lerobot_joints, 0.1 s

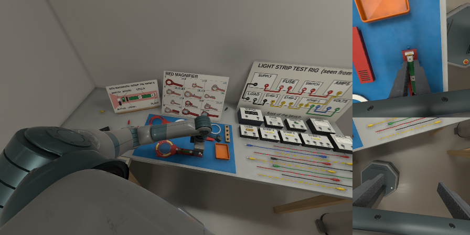R joints -15 124 15 121 -62 72 -145, 449 -427 430, 0 0 -100, 0 -100 0, 128. L joints 28 26 -51 111 -141 106 170, 478 139 22, 1 0 -100, -92 -39 -1, 13. Torso joints 897. Base. Head 33 50. Camera 119 40 755, 54 35 -77, 55 -84 0
{"right_j1.pos": -14.9, "right_j2.pos": 123.9, "right_j3.pos": 15.2, "right_j4.pos": 120.7, "right_j5.pos": -62.1, "right_j6.pos": 72.0, "right_j7.pos": -144.8, "right_grip.pos": 100, "left_j1.pos": 28.3, "left_j2.pos": 26.2, "left_j3.pos": -50.6, "left_j4.pos": 110.7, "left_j5.pos": -140.7, "left_j6.pos": 105.9, "left_j7.pos": 169.9, "left_grip.pos": 10, "t1.pos": 897.4, "forward.pos": 0.0, "left.pos": 0.0, "turn_left.pos": 0.0, "pan.pos": 33.2, "tilt.pos": 49.9}

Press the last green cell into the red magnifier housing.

{"right_j1.pos": -14.9, "right_j2.pos": 123.9, "right_j3.pos": 15.2, "right_j4.pos": 120.6, "right_j5.pos": -62.0, "right_j6.pos": 72.1, "right_j7.pos": -144.8, "right_grip.pos": 100, "left_j1.pos": 28.0, "left_j2.pos": 26.2, "left_j3.pos": -50.9, "left_j4.pos": 110.2, "left_j5.pos": -141.0, "left_j6.pos": 105.3, "left_j7.pos": 169.6, "left_grip.pos": 7, "t1.pos": 897.1, "forward.pos": 0.0, "left.pos": 0.0, "turn_left.pos": 0.0, "pan.pos": 33.1, "tilt.pos": 49.9}
